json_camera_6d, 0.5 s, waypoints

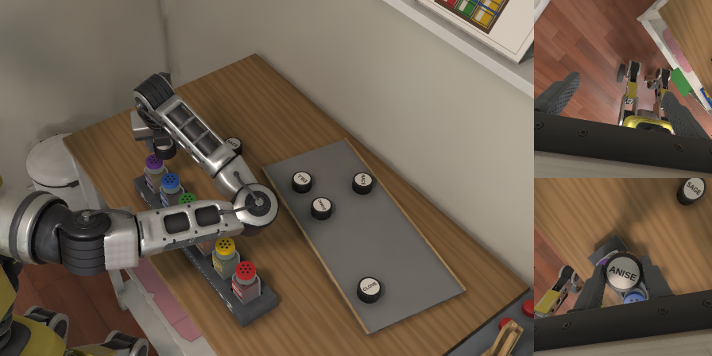R -225 -74 1410, -5 41 91, 98 -14 12, 47. L -660 -262 1328, 0 67 74, 95 23 -21, 110. Base. Camera 1973, 0 -67 -74
{"right": {"position": [-0.225, -0.074, 1.410], "rotation": [-0.176, -0.901, 0.397, 0.983, -0.140, 0.119], "gripper": 0.047}, "left": {"position": [-0.660, -0.262, 1.328], "rotation": [0.309, -0.704, 0.639, 0.951, 0.227, -0.210], "gripper": 0.110}, "base": [0.000, 0.000, 0.000]}

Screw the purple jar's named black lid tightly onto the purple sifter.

{"right": {"position": [-0.252, -0.069, 1.405], "rotation": [-0.219, -0.894, 0.391, 0.974, -0.173, 0.149], "gripper": 0.037}, "left": {"position": [-0.660, -0.262, 1.328], "rotation": [0.310, -0.704, 0.639, 0.951, 0.227, -0.210], "gripper": 0.110}, "base": [0.000, 0.000, 0.000]}
